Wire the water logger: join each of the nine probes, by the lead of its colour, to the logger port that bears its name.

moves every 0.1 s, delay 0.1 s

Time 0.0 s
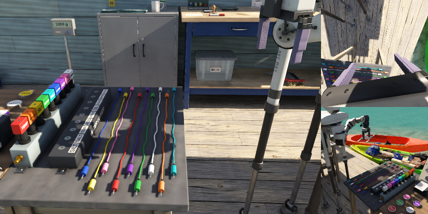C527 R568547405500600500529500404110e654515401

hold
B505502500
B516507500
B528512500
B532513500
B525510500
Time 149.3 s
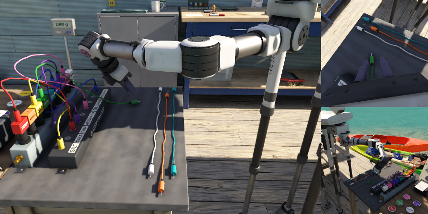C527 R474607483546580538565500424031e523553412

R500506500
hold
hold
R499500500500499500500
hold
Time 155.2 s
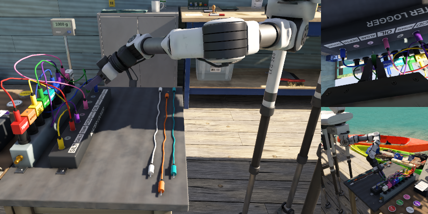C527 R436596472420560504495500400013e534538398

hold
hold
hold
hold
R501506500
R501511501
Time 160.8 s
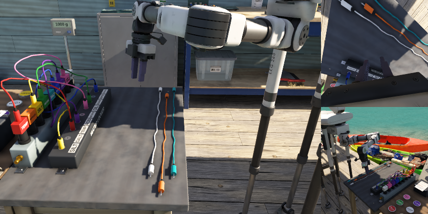C527 R481594486493599493571500430032e526534409

R521508525515480488500e499522497
R520508525516481489500e503521493
R520509524517481490500
R519509525518480492500
R518509525518480493500
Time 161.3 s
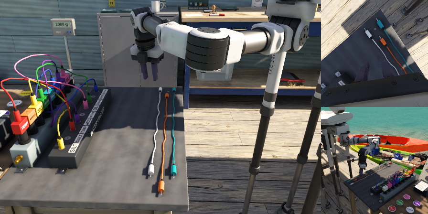C527 R492598499510597524592500461032e528547405

R517509525518481494500
R516510524519481496500
R514512521517482498500
R511514517515485498500
R508515513511490499500
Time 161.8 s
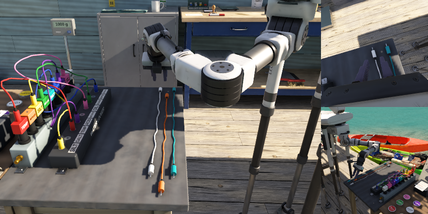C527 R500604511504583556600500493032e537565397

R504514507505495500500e509513496
R502510502502498500500
hold
hold
hold
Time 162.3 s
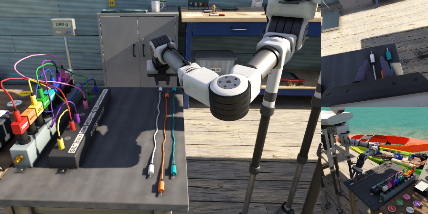C527 R501608513501580560600500498032e540570396

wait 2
R495508506500501500496
R492515512500502500500
R493519511
R496519506
R498515503
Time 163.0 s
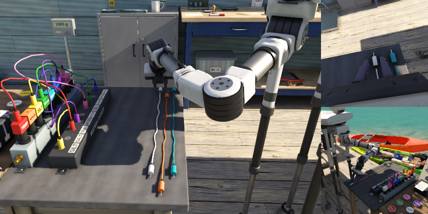C527 R499614517502580560600500496028e537574400

R499511501
R500506500
hold
R500504499499500500472
hold
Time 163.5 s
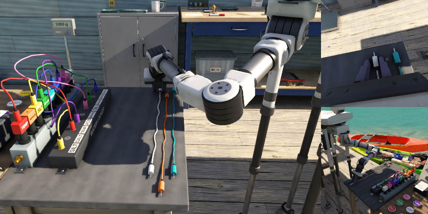C527 R498618517501580561600501497021e538575401

R503503500499501499500
hold
hold
hold
R503491500e496491501
R503479500498502499500e492483501
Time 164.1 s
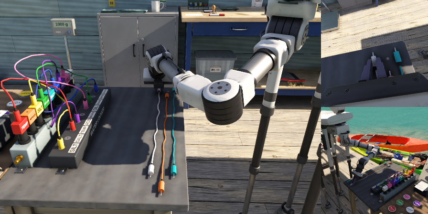C527 R498617517502580560600501496012e537574401

R501470495492508500500e484470504
R501469491486515501500e476460512
R500469489484519503500e474455518
R498469489483520504500
R495470490483520505500
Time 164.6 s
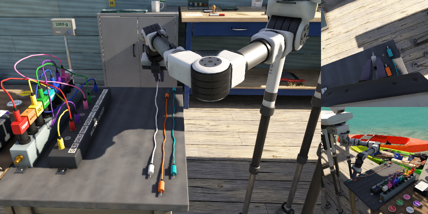C527 R499602513511591541596501474012e526553407

R491471491483520506500
R487473492484520507500
R483474493485520508500
R479476495486520510500e490466524
R475477496486519511500
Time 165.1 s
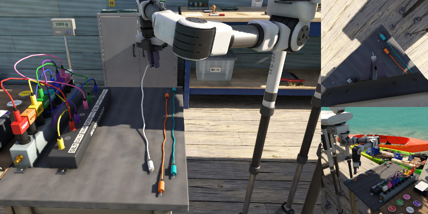C527 R492587509507599509580500440012e518534420

R472478497487519512500
R470479498488519513500
R468479499489520514500
R467479499490520515500e502479510
R464479498492519516500e504480506
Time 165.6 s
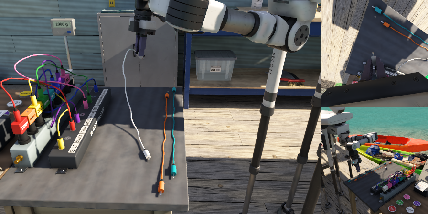C527 R476575508481597488553500415012e517522430

R461479497493519516500e505485501
R455480495493519517500e505490497
R451482493494518518500e505494494
R446484491496516518500e505498490
R442486488498515518500e504503489
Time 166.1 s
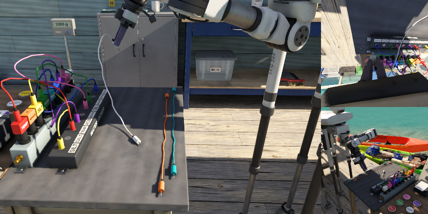C527 R452565505447584488520499402012e519517428

R440488486499513517500e503508488
R441491485499512516500e501512489
R443500485500510515500e498517491
R448511487501509513500e496522493
R463524492501506509500e495525496
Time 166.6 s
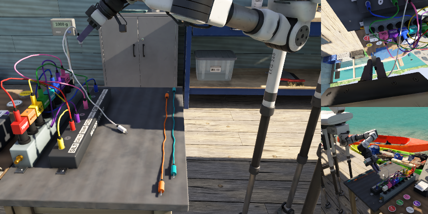C527 R421561498424565501499499400012e519524424

R479533496501503505500e495524498
R490531499e495519501
R495523500e497513501
R498515500
R500509500
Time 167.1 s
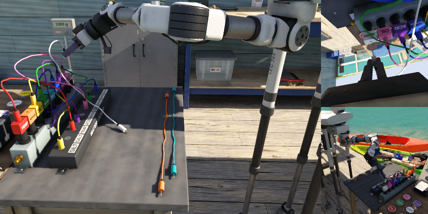C527 R412575497420560505494500400012e517533424

hold
hold
R500501500
hold
R500500500
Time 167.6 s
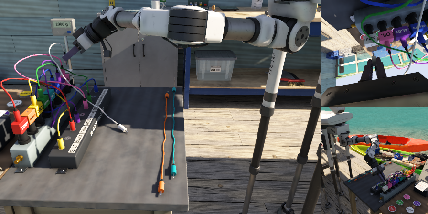C527 R412577497420560505494500400012e516533424

hold
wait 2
R500505499
R501510499
R501511499
R500509500
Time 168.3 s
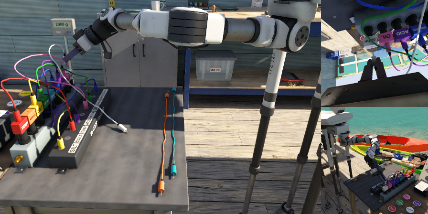C527 R412579496420560505494500400012e516535424

R500507500
R500507500
R500508500
R500508500
hold
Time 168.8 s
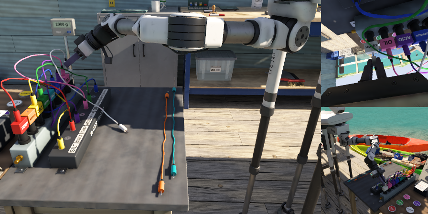C527 R412583496420560505494500400012e516538423

hold
hold
R500502500
R500503500
R500507500499500498500e500498501
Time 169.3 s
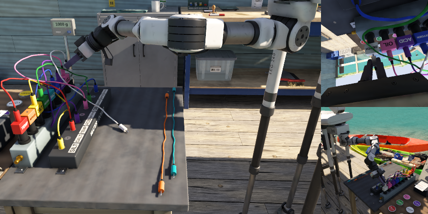C527 R412584496420560505494500400012e516538423

R500511500e499500502
R500514500500500497500e498503503
R499516499500500496500
R499515499
R499514499
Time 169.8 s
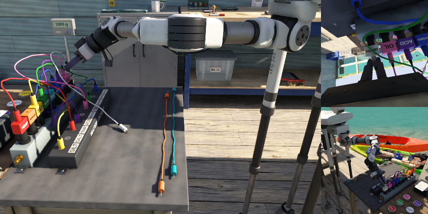C527 R412585496420560505494500400012e516538424

hold
hold
R500509500500499497500
R500504500500499498500
R500501500500500499500
R500499500
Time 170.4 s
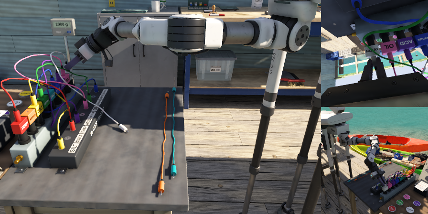C527 R412585496420560504495500400012e516538424

hold
R500499500500500500500
hold
hold
R500499500500500500516
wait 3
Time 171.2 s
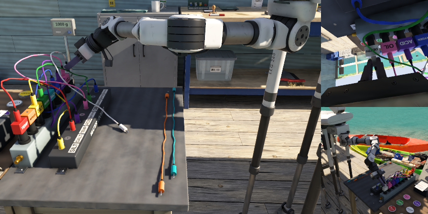C527 R412585496421561504494500400016e516538424

hold
hold
R502499500
R511492499
R522484498e508486488
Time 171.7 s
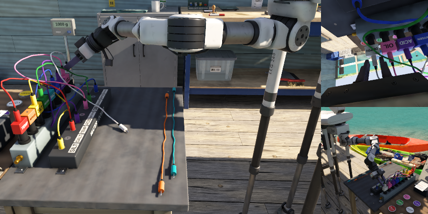C527 R414584496420560504494500400028e517537423

R535475498e513478483
R543468498e517474480
R548465498e519474480
R549465498499501499500e520474482
R548468499499504493500e522473482
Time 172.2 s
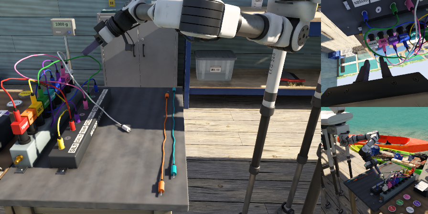C527 R437566495420560505494500400028e526524412

R546471500498508487500e520477485
R543475499497511481500e514492487
R541481498496514478504e509501489
R536491493495516476500
R530500489494516476500
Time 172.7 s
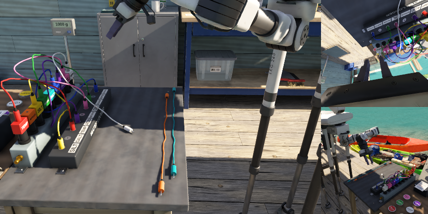C527 R459555493446583514472499404028e533519406

R522512482493516477500
R515522477492516478500
R509532471490515478500
R505536469489515479500e492512504
R503538467488515480500e491509507
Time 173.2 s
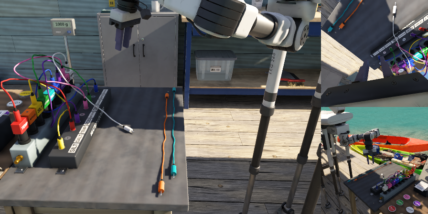C527 R467568480487599508446500416032e531525405

R503538466487515481500e489508510
R502537465485515482500
R502536465484515483500e489500514
R501536464484515485500e489495516
R500534463483515486500e489498516
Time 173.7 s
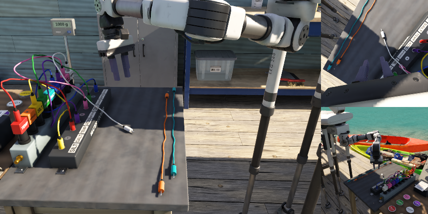C527 R468589461517596480424500435032e525526412

R500532461482514487500e489496518
R499530462482514488500e489498518
R499527468485512491500e490507513
R499525477489509494500e492510509
R499521487494505497500
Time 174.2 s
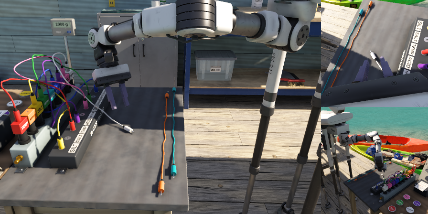C527 R467605443527581448411500455032e520528420

R499514496497502499500
R500507500
hold
hold
hold
hold
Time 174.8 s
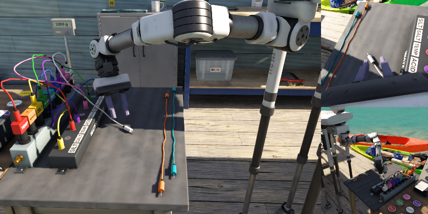C527 R467609441526580445410500456032e519531420

R502502499500494500496e499497503
R505505498500488500500e499496504
R507508497500484500500e499501502
R509509497500481500500e500507498
R509510497500482500500
